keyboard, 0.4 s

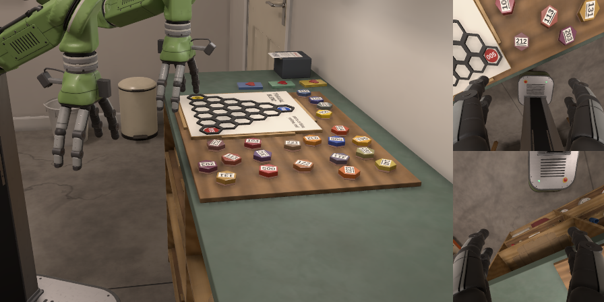R -255 408 945, 0 100 0, 28 0 96, 126, tips 18 -74 147, 18 74 147, -18 74 147, -18 -74 147. L -109 407 1254, 0 100 0, -28 0 -96, 126, tips 18 74 147, 18 -74 147, -18 -74 147, -18 74 147. Base. Camera 554, 1 40 92, 100 -2 0

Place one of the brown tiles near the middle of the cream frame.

R> a1 w1 L> a1 w1 B 33 -43 -2.0
